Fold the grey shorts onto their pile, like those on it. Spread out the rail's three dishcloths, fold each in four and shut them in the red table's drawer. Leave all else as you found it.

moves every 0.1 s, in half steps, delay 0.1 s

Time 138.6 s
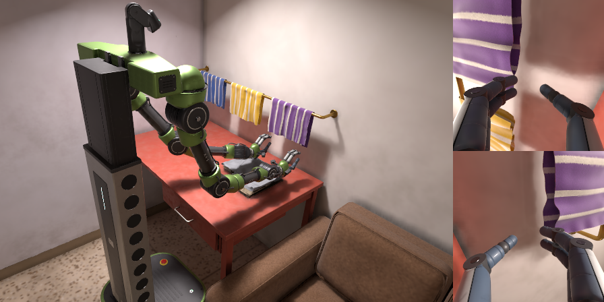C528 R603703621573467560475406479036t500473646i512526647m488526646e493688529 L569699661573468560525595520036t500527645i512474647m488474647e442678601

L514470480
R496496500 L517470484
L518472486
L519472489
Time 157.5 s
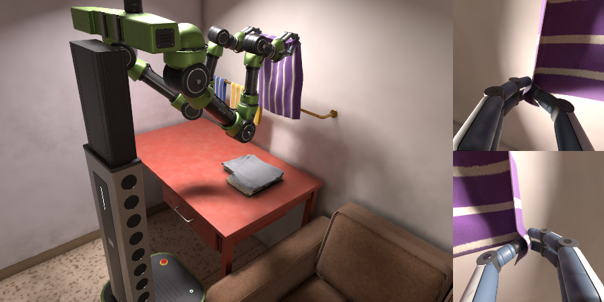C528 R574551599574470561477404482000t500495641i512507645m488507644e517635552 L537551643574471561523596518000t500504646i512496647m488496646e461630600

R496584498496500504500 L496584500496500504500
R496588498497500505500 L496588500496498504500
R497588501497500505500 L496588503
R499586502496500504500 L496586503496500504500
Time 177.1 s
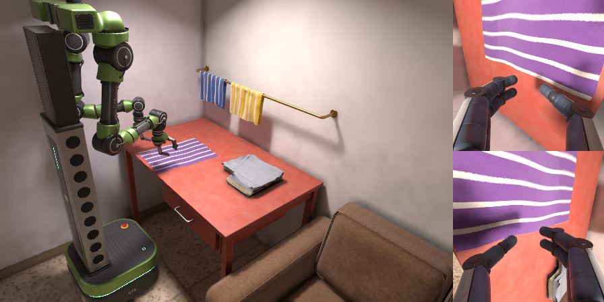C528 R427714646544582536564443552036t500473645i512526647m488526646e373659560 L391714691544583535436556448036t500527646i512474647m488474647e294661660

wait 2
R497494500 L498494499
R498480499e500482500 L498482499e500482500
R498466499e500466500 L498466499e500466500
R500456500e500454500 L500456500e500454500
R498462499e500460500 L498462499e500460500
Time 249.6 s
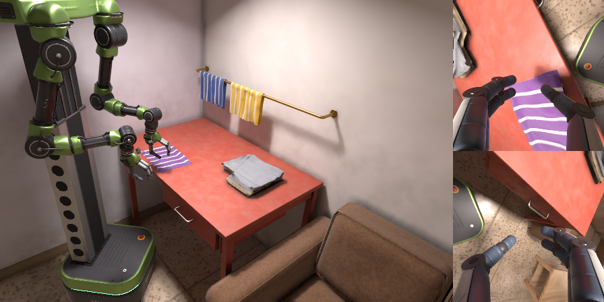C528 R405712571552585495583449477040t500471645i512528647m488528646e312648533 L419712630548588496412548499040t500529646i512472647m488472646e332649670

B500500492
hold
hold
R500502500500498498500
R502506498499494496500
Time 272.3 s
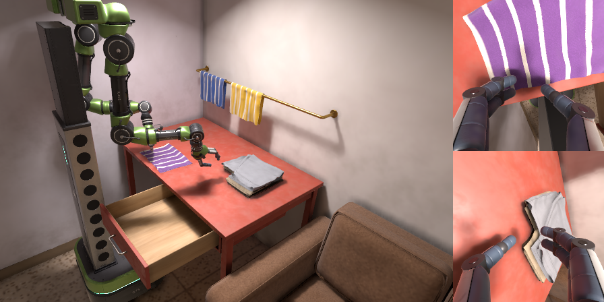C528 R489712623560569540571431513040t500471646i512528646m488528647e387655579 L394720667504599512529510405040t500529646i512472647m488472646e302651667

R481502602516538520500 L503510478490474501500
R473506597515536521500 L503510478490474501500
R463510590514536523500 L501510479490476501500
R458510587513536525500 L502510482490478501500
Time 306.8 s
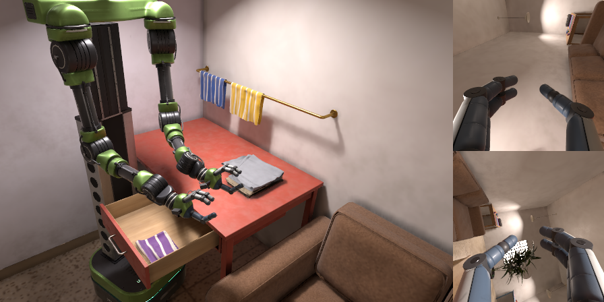C528 R494662457583468455472405515036t500473646i512526647m488526647e372654535 L517662501583468455528595485036t500527646i512474646m488474646e434651608

L498498504 B490509562
B489510567
B489512572
B488512576
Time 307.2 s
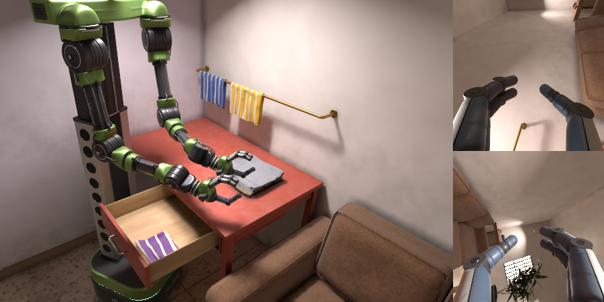C528 R518662490591468473469405509036t500473646i512526647m488526647e385654543 L532662538591468473531595491036t500527646i512474646m488474646e428651629

B487512580
B486512582
B486513584
B486513584
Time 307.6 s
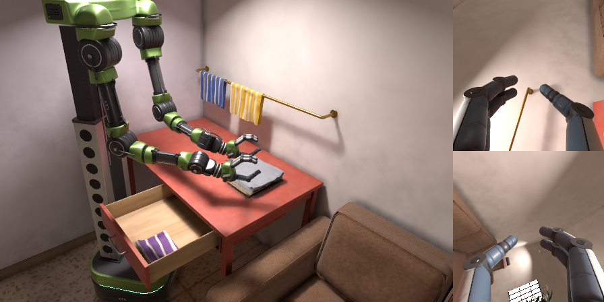C528 R536662529594468492468405503036t500473646i512526647m488526647e393654551 L540662578594468492532595497036t500527646i512474646m488474646e420651643

B486513585
B486513584
B487513583
B487512581
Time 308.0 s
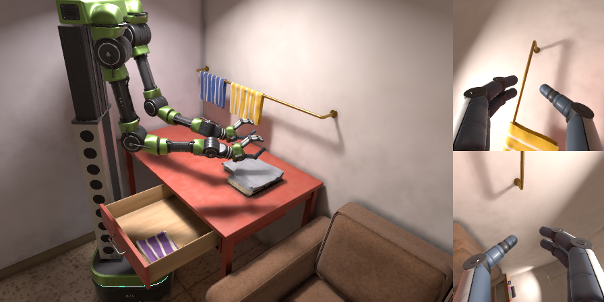C528 R546662578593468516468405495036t500473646i512526647m488526647e402654564 L537662628593468516531595505036t500527646i512474646m488474646e405651660

B487512578
B488512574
B489511570
B489510565
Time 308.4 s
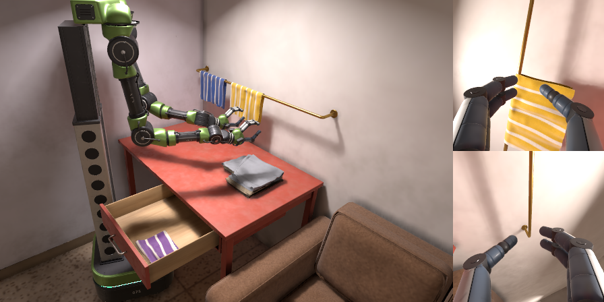C528 R544662625587468537470405487036t500473646i512526647m488526647e407654578 L524662671587468537529595513036t500527646i512474646m488474646e388651672

B490509559
B492508553
B493507546
B494507539
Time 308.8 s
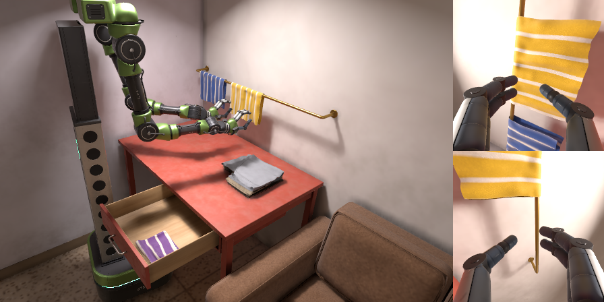C528 R535662660579468552473405482036t500473646i512526647m488526647e409654590 L507662702579468552527595518036t500527646i512474646m488474646e373651678

B495505532
B496504524
B497503516
B499501508
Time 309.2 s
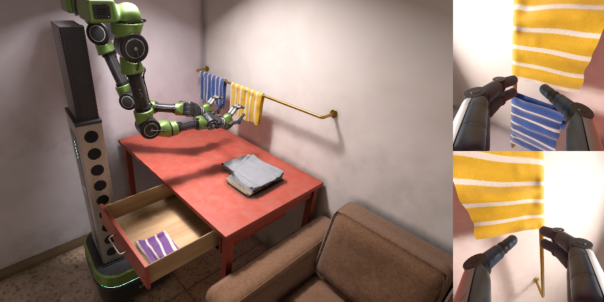C528 R527662679573468560475405480036t500473646i512526647m488526647e409654596 L495662718574468560525595520036t500527646i512474646m488474646e364651681

hold
hold
hold
hold
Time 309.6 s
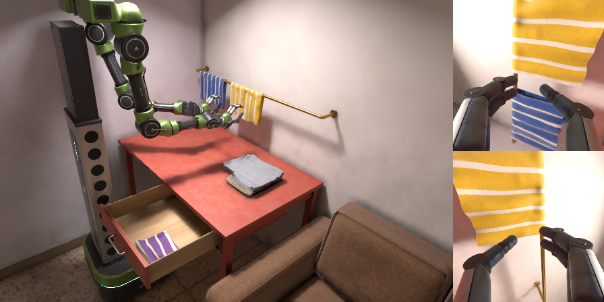C528 R526662681572468561475405479036t500473646i512526647m488526647e409654597 L494662719573468561524595520036t500527646i512474646m488474646e363651681

hold
hold
R497502501 L497502501
R498512499e503514502 L498512499e503514499
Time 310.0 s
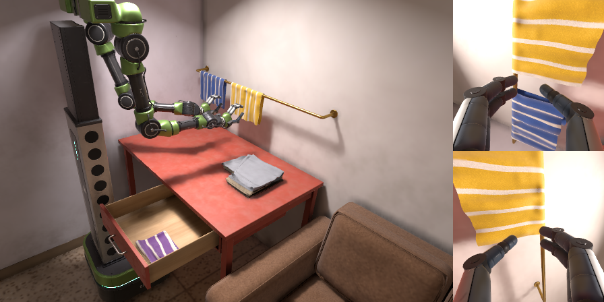C528 R526662681572468561475405479036t500473646i512526647m488526647e409654597 L494662719573468561524595520036t500527646i512474646m488474646e363651681

R498526499e502530501 L498526499e502528501
R498542499e502544501 L498542499e502544501
R497554501e503550502 L497554501e503548499
R497562501e503550502 L497562501e504550500
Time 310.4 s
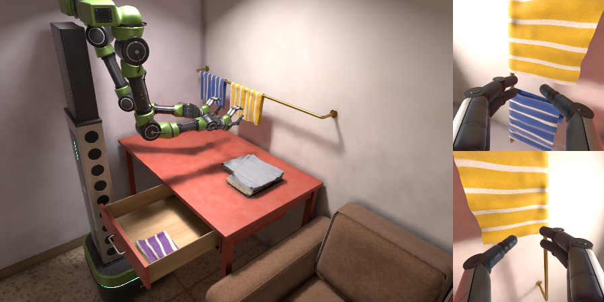C528 R526668681572468561475405479036t500473646i512526647m488526647e409660597 L494668719573468561524595520036t500527646i512474646m488474646e363657681

R497558501e503550502 L497558501e504550500
R497552501e503550502 L497552501e503550499
R498548499e502550501 L497548501e502550501
R498544499e502550501 L497546501e502550501
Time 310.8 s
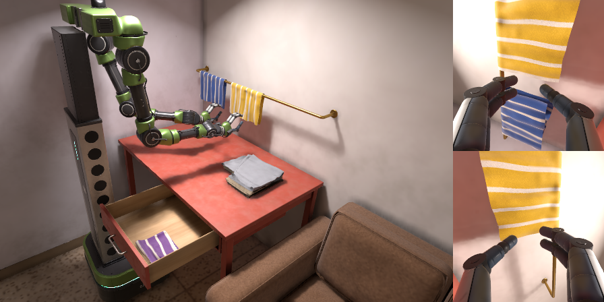C528 R526678681572468561475405479036t500473646i512526647m488526647e409669597 L494678719573468561524595521036t500527646i512474646m488474646e363666681

R498546499e502550501 L498546499e502550501
R497546501e502550501 L498548499e502550501
R497548501e502550501 L498548499e502550501
R497548501e502550501 L497550501e502550501
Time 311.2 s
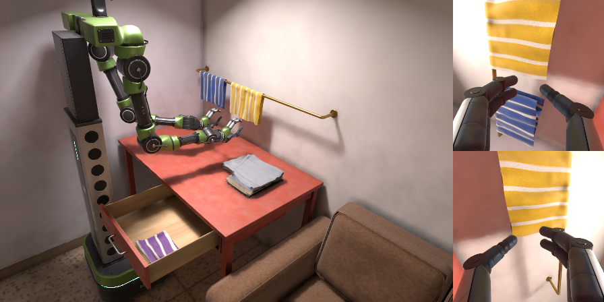C528 R526686681572468561475405479036t500473646i512526647m488526647e409676597 L494686719573468561524595520036t500527646i512474646m488474646e364673681

R498548499e502550501 L497548501e502550501
R498548499e502550501 L497550501e502550501
R498548499e502550501 L497548501e502550501
R497544501e502550501 L498544499e500550500
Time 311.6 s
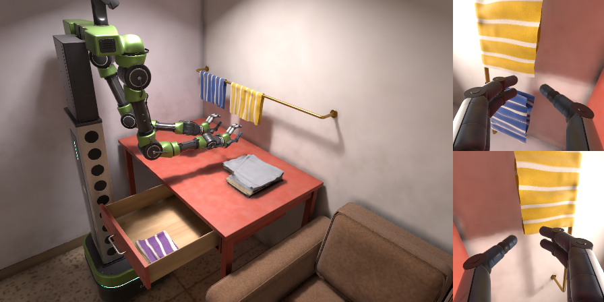C528 R526695681572468561475405479036t500473646i512526647m488526647e409685597 L494695719573468561524595520036t500527646i512474646m488474646e364682681

R497534501e500550500 L498534499e500550500
R497520501e500536500 L498522499e500536500
hold
hold
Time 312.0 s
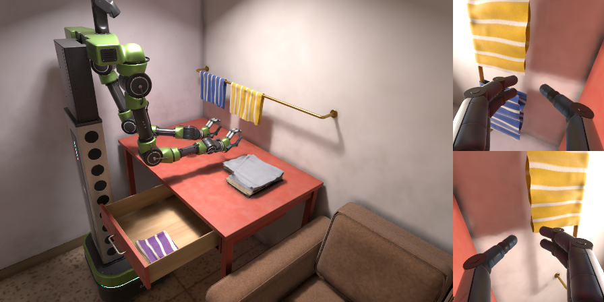C528 R526702681572468561475405479036t500473646i512526647m488526647e409694597 L494702719573468561524595520036t500527646i512474646m488474646e363690681

hold
R502502501 L501500503
R507502504 L506500506
R513500509 L511500512
R520500513 L518500516
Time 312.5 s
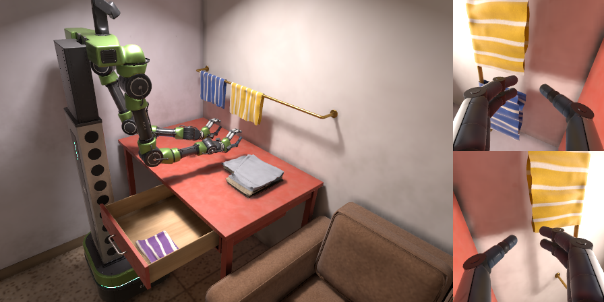C528 R527702682572468561475405479036t500473646i512526647m488526647e410694597 L494702720573468561524595520036t500527646i512474646m488474646e364691681

R530500517 L527500522
R535502520 L533502526
R540502523 L537502528
R542502524 L538502529
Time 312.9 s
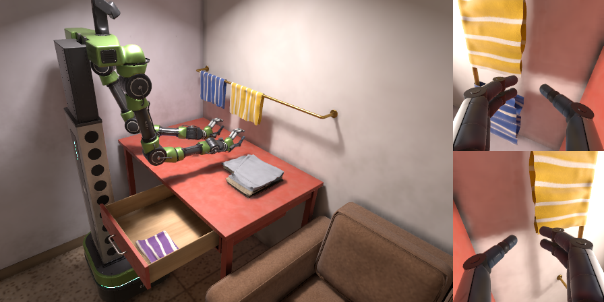C528 R532702684572468561475405479036t500473646i512526647m488526647e415693600 L499702723573468561525595521036t500527646i512474646m488474646e369689682

R542502524 L538500529
R538502522 L535500527500502500500
R533500519 L530502524
R528500516 L525502521
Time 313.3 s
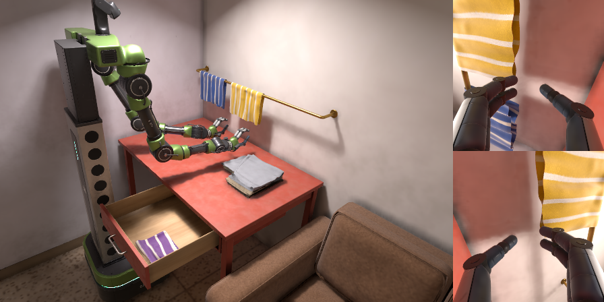C528 R539703689572468561475405479036t500473646i512526647m488526647e422691605 L506703728573468561525595521036t500527646i512474646m488474646e377685684

R520500513500502500500 L518500516
R513500509 L512500510
R506498506 L506498506
hold
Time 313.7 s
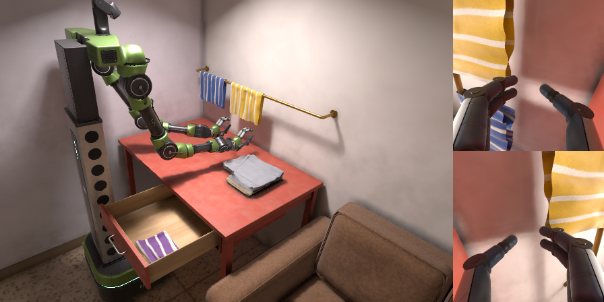C528 R544704691573468560475405479036t500473646i512526647m488526647e427689608 L510703732573468560525595521036t500527646i512474646m488474646e382683686

hold
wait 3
R496498500 L497498501
hold
hold
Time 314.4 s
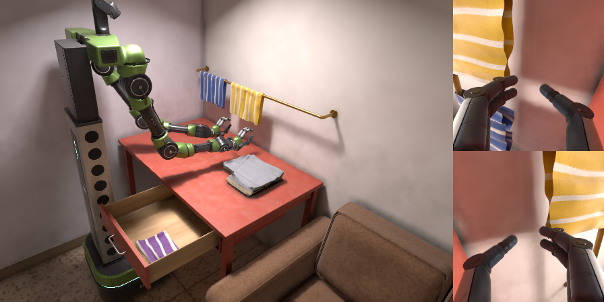C528 R544704691573468560475405479036t500473646i512526647m488526647e427689608 L511703732573468560525595520036t500527646i512474646m488474646e382683686

R497498501
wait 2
R497492501 L497492501
R498486499 L498486499
R501478498 L499478497
R502470497 L502472497
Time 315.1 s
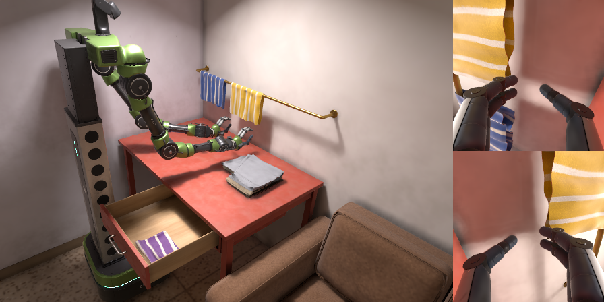C528 R544703692573468560475405479036t500473646i512526647m488526647e427689608 L511702732573468560525595520036t500527646i512474646m488474646e382683686

R504466498 L504466498
R506464499 L504464500
R506466502 L504466500
R507466504 L505468503
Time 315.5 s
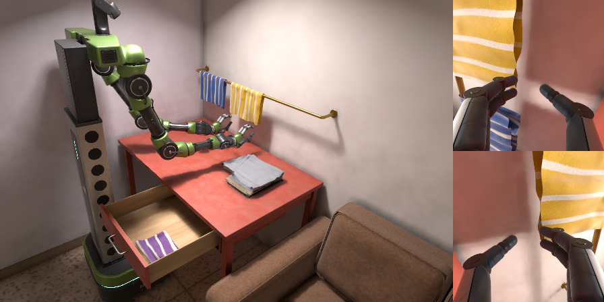C528 R545698691573468560475405479036t500473646i512526647m488526647e427689608 L512697732573468560525595520036t500527646i512474646m488474646e382683686

R510470511 L511468509
R513470513 L515470514
R514472516 L514472516
R511472512 L511472512
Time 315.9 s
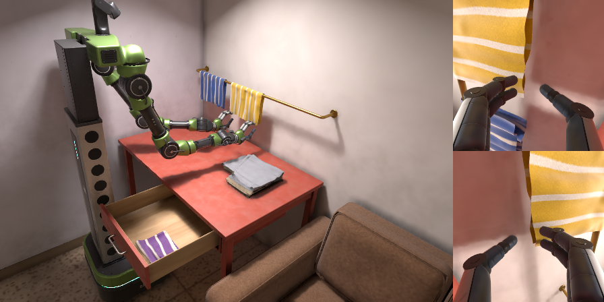C528 R547692693573468560475405479036t500473646i512526647m488526647e429688609 L514692733573468560525595520036t500527646i512474646m488474646e383682686

R507476507 L506476509
R502480504t500501500i500499500 L502480504t500499500
R501484503t500504499i500496499m500497499 L499484502t500496499i500503500m500503500
R499484502t500503500i500497500m500497500 L497484501t500497500
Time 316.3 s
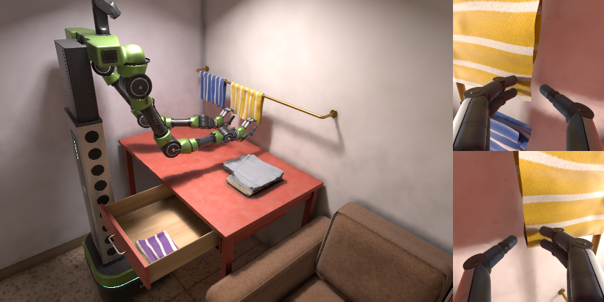C528 R549689694573468560475405479036t500473646i512526647m488526647e431687611 L516688735573468560525595520035t500527646i512474646m488474646e385681687

R499486502t500504499i500497499 L499486502t500496499
R499486502t500509497i500493498m500493498 L499486502t500490497i500507498m500507498
R499486502t500501500i500499500m500499500 L500486500t500499500i500501500m500501500
R499484502t500506499i500495499m500495499 L497486501t500492498i500507499m500507499
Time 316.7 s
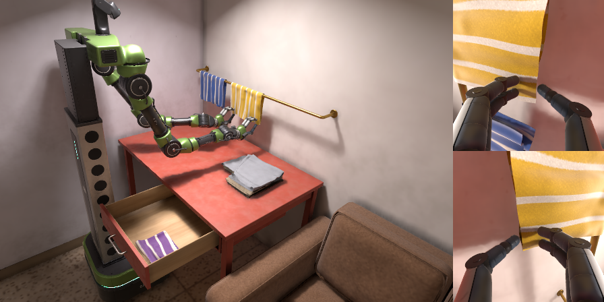C528 R549686695573468560475405479026t500479644i512522646m488522646e431687611 L516686735573468560525595520026t500521644i512478646m488478646e385681687

R498484499t500512496i500490497m500490497 L496486502t500486495i500512497m500512497
R498484499t500522490i500483494m500483494 L495486504t500482492i500515495m500515495
R498486499i500484495m500485495 L494486506t500505502i500498501m500498501
R499488502t500490506i500506504m500505504 L493486507t500505504i500498502m500498502
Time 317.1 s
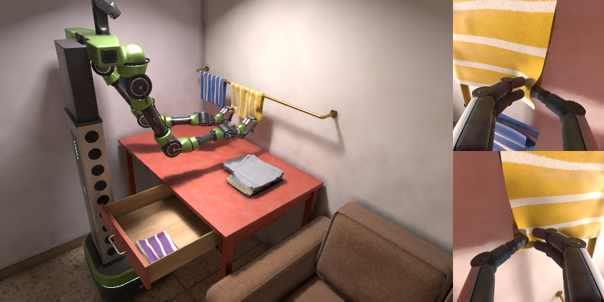C528 R550684695573468560475405479000t500495638i512509642m488509642e431687611 L516684735573468560525595520000t500506639i512491643m488491643e384681687

R499490502t500491507i500505504m500506504 L493490507
Rt500499503i500500501m500500501 L493494507t500505503i500496502m500496502
Rt500493502i500505501m500504501 Lt500505502
hold
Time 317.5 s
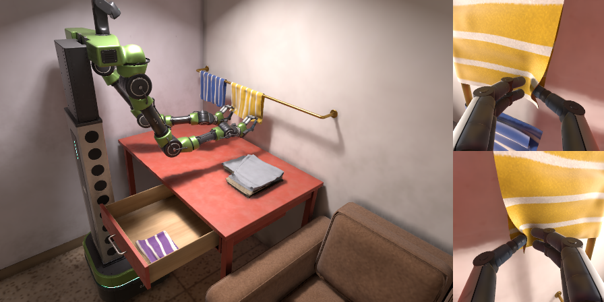C528 R550683695573468560475405479007t500489644i512512645m488513645e432687611 L515682737573468560525595520010t500514644i512486645m488486645e384681687

Rt500492502m500505502
hold
hold
hold
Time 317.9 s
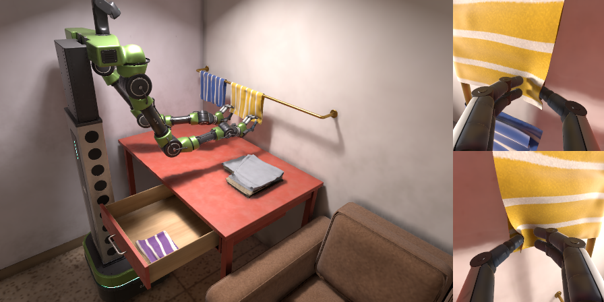C528 R550682695573468560475405479017t500482645i512517646m488517647e432687611 L515682737573468560525595520017t500518645i512483647m488483647e384681687

hold
hold
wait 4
R496500500t500493500i500507500m500507500 Lt500495500i500505500m500505500
R496502500 L499496502
